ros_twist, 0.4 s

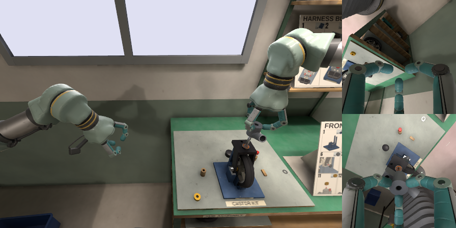R 493 -254 291, 0 0 -100, -99 -12 0, 32, tips 0 -24 132, 21 12 132, -21 12 132. L 465 220 203, 27 -28 -92, 21 95 -23, 28, tips 0 22 133, 19 -11 133, -19 -11 132. Base. Camera 114 6 613, 80 5 -60, 6 -100 0

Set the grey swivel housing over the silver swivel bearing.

right_twist: {linear: {x: 0.002, y: 0.002, z: -0.019}, angular: {x: -0.02, y: 0.00, z: 0.13}}
right_gripper: {position: 0.017}
right_thumb: {thumb_x: 0.000, thumb_y: 0.000, thumb_z: 0.000}
right_index: {index_x: 0.000, index_y: 0.000, index_z: 0.000}
right_middle: {middle_x: 0.000, middle_y: 0.000, middle_z: 0.000}
left_twist: {linear: {x: -0.001, y: 0.000, z: 0.000}, angular: {x: 0.00, y: 0.00, z: 0.00}}
left_gripper: {position: 0.028}
left_thumb: {thumb_x: 0.000, thumb_y: 0.000, thumb_z: 0.000}
left_index: {index_x: 0.000, index_y: 0.000, index_z: 0.000}
left_middle: {middle_x: 0.000, middle_y: 0.000, middle_z: 0.000}
cmd_vel: {linear: {x: 0.000, y: 0.000}, angular: {z: 0.000}}
